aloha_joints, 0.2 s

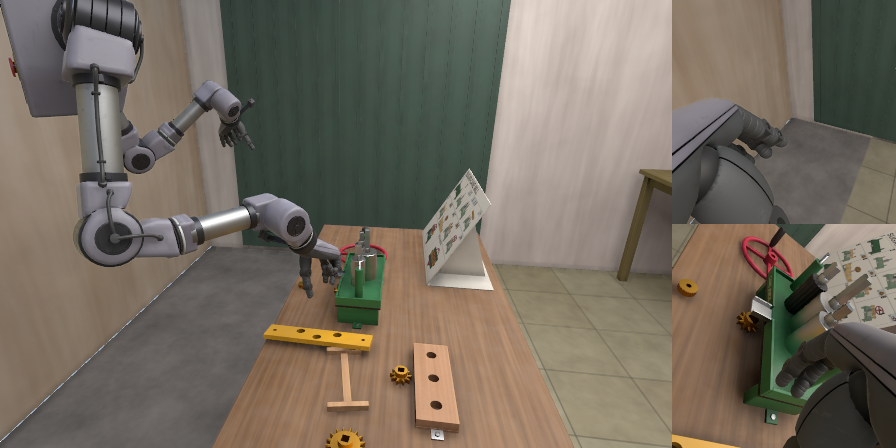R joints -16 15 108 20 -56 -21, 387 -328 942, 2 -11 -99, 93 37 -2, 63, tips 15 8 124, 24 86 125, 5 86 126, -11 40 66, -27 37 59. L joints 14 17 118 152 103 -91, 525 367 1171, 49 11 -86, 6 -99 -9, 96, tips 15 12 123, 26 -105 124, 5 -106 125, -16 -106 122, -40 -102 103. Torso joints 673. Base. Camera -80 -1041 1429, 55 76 -36, 81 -59 0
[0.237, 0.292, 2.058, 2.657, 1.804, -1.593, 1.00, 0.015, 0.012, 0.123, 0.026, -0.105, 0.124, 0.005, -0.106, 0.125, -0.016, -0.106, 0.122, -0.040, -0.102, 0.103, -0.282, 0.266, 1.888, 0.356, -0.970, -0.363, 0.66, 0.015, 0.008, 0.124, 0.024, 0.086, 0.125, 0.005, 0.086, 0.126, -0.011, 0.040, 0.066, -0.027, 0.037, 0.059, 0.673, 0.000, 0.000, 0.000]

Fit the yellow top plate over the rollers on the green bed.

[0.237, 0.292, 2.058, 2.657, 1.804, -1.593, 1.00, 0.015, 0.012, 0.123, 0.026, -0.105, 0.124, 0.005, -0.106, 0.125, -0.016, -0.106, 0.122, -0.040, -0.102, 0.103, -0.255, 0.320, 1.799, 0.529, -0.986, -0.544, 0.66, 0.015, 0.008, 0.124, 0.024, 0.086, 0.125, 0.005, 0.086, 0.126, -0.011, 0.040, 0.066, -0.027, 0.037, 0.060, 0.673, 0.000, 0.000, 0.000]
